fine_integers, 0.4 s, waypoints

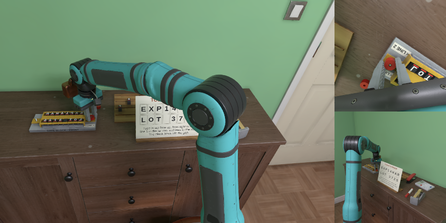R 530 518 37, 0 0 -100, -78 62 0, 23. Camera -249 284 745, 76 -9 -64, -4 -99 9
52961,51832,3725,13658,-28259,50,2343

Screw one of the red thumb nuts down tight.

52989,51835,3728,22087,-22340,25,2843
